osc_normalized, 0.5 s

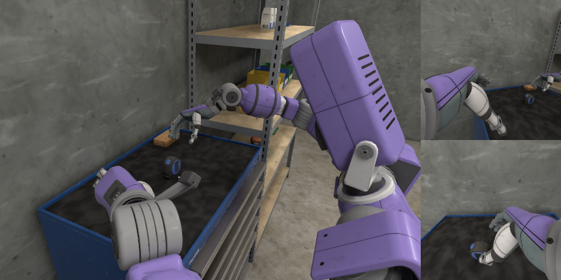R 636 -196 1086, 8 65 -76, 99 -13 -1, 68, tips 15 5 125, 21 89 126, 4 88 126, -12 87 122. L 492 205 1171, 22 -70 -68, -93 5 -35, 96, tips 15 12 123, 21 -106 124, 4 -106 125, -13 -107 122. Camera 191 549 1497, 37 -82 -44, -90 -43 3

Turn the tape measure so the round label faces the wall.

[-0.078, -0.142, 0.223, 0.027, -0.012, -0.322, -0.55, 0.000, 0.000, 0.000, 0.000, 0.000, 0.000, 0.000, 0.000, 0.000, 0.000, 0.006, 0.000, 0.000, -0.001, 0.000, 0.000, 0.000, 0.000, -1.00, 0.000, 0.000, 0.000, 0.000, 0.000, 0.000, 0.000, 0.000, 0.000, 0.000, 0.000, 0.000]
